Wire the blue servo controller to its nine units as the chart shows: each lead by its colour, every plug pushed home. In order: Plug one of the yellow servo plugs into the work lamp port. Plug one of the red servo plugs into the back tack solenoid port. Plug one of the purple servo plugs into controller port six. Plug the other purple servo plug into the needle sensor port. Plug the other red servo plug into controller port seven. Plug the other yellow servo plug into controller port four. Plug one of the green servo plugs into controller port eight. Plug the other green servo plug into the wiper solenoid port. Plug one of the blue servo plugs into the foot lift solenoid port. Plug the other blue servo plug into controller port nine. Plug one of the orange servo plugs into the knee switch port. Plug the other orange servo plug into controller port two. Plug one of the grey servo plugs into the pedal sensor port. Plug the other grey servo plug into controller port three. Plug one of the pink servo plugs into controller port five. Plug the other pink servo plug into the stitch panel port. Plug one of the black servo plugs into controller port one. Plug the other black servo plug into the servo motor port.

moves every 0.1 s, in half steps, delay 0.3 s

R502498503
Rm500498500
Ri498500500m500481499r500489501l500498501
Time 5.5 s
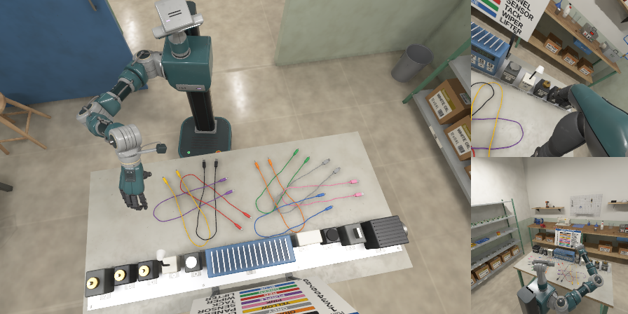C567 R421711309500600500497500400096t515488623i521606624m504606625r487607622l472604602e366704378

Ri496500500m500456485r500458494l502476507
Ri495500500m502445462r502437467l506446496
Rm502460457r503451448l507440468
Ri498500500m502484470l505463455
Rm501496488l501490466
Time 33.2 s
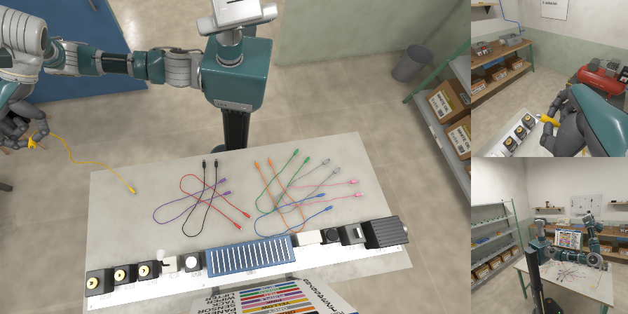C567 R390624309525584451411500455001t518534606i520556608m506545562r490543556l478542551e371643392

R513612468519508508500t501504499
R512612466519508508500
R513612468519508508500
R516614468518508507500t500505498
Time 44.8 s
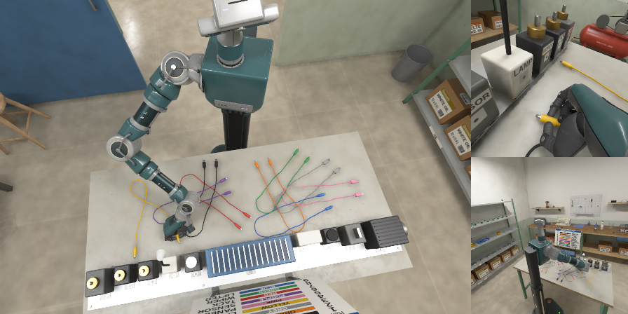C567 R437786275513591462405500468001t518534606i519556608m507544567r490540559l479540554e400702348

R501462502t501509496i501490495l500501499
R496448505500504500500t501505497i500494497m500501499r500501499
R482444516500516500500r500502499l500501499
R468452521500526500500t501505497e480480507
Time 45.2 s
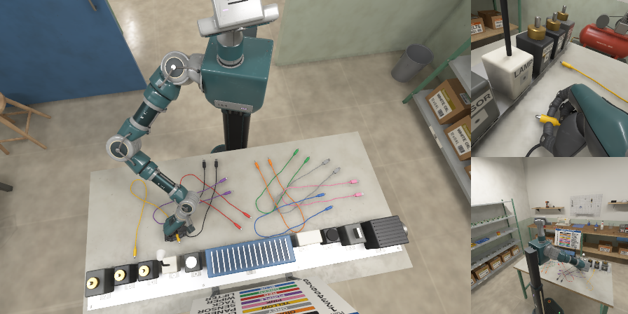C567 R437784275513591462405500468001t518534606i520556608m507544563r490541557l479541552e399702349

R469474515498528501500t500506497
R477494502498522501500t500507497i501492496
R493512490501512502500
R501514484t500505498i501494497
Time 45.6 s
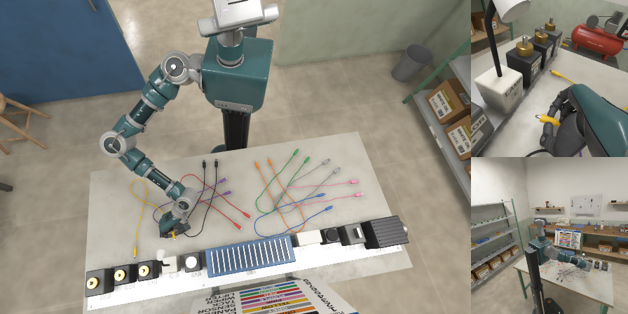C567 R433774278509591461402501478002t518534606i519556608m507545562r490543556l478542551e395698350

R506510491
R502502499
hold
R501498502
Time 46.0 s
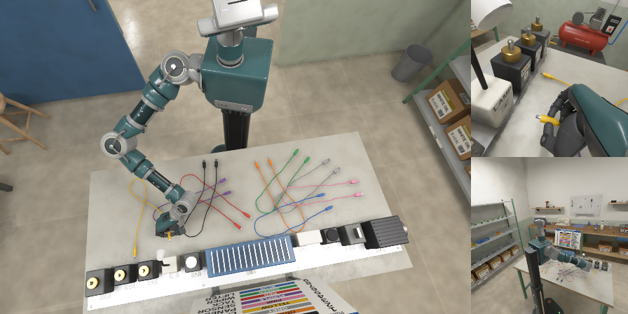C567 R430775276505592460401500488002t517534606i518556608m507545562r490543556l478542551e397699349

hold
R503498498
R504498492
R505498486500502500500
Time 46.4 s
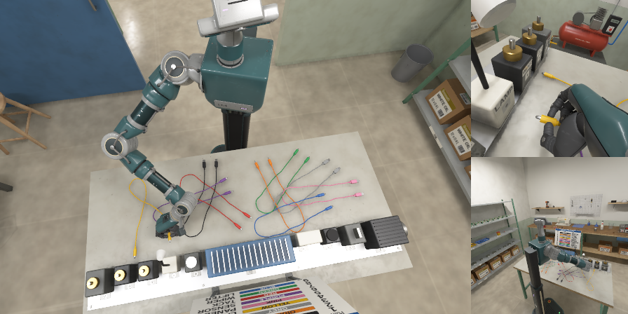C567 R430775276505591460401500488002t517534606i518556608m507545562r490543556l478542551e397699349

R506500481
R505500476500504500500
R507498475
R507498475500504500500e516496481
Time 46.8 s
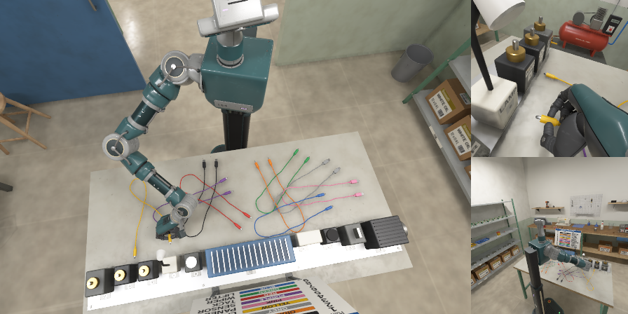C567 R430775274504592460401500489002t517534606i518556608m507545562r490543556l478542551e398700348

R505500476
R507498475500502500500
R507498475
R506498478
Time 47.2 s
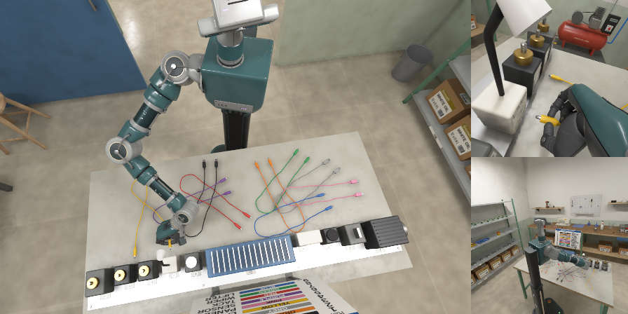C567 R431776268504592460400500491002t517534606i518556608m507545562r490543556l478542551e402700344

R504500485
R506498491
R505498494t499505498
R504498495
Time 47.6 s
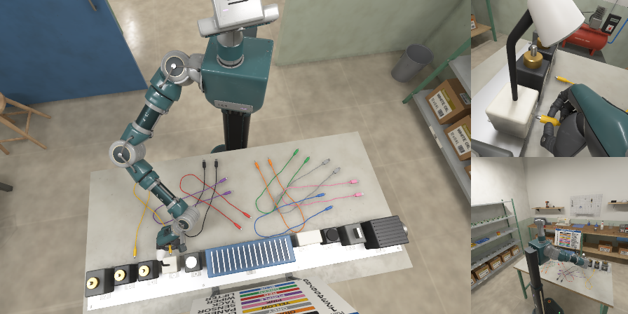C567 R432776263503592460400500492002t517534606i518556608m507545562r490543556l478542551e405700341

R504498495
R505498496
Ri502492496
R506498498500500500500t501506497i502491495
